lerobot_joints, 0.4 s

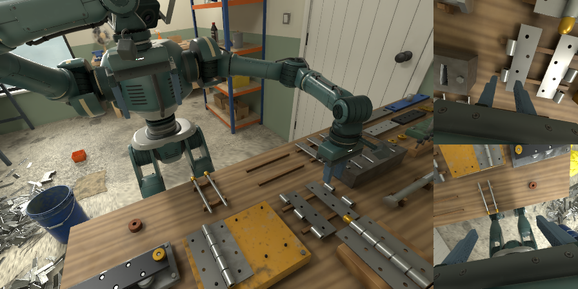R joints 124 23 -89 102 -56 97 -98, 350 -38 330, 0 0 -100, 0 -100 0, 110. L joints 77 51 -77 72 81 -90 19, 545 375 70, 0 1 -100, -1 -100 -1, 32. Torso joints 402. Base. Camera 820 -66 509, -77 28 -57, 41 91 -10
{"right_j1.pos": 124.3, "right_j2.pos": 22.6, "right_j3.pos": -89.0, "right_j4.pos": 102.3, "right_j5.pos": -55.9, "right_j6.pos": 96.5, "right_j7.pos": -98.0, "right_grip.pos": 100, "left_j1.pos": 76.8, "left_j2.pos": 50.9, "left_j3.pos": -77.3, "left_j4.pos": 71.7, "left_j5.pos": 80.9, "left_j6.pos": -89.8, "left_j7.pos": 19.4, "left_grip.pos": 29, "t1.pos": 401.6, "forward.pos": 0.0, "left.pos": 0.0, "turn_left.pos": 0.0}

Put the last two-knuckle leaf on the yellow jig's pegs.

{"right_j1.pos": 124.3, "right_j2.pos": 22.6, "right_j3.pos": -89.0, "right_j4.pos": 102.2, "right_j5.pos": -55.9, "right_j6.pos": 96.5, "right_j7.pos": -98.0, "right_grip.pos": 100, "left_j1.pos": 73.9, "left_j2.pos": 50.5, "left_j3.pos": -77.5, "left_j4.pos": 70.7, "left_j5.pos": 79.9, "left_j6.pos": -86.7, "left_j7.pos": 20.0, "left_grip.pos": 29, "t1.pos": 401.5, "forward.pos": -0.2, "left.pos": 0.0, "turn_left.pos": 0.0}
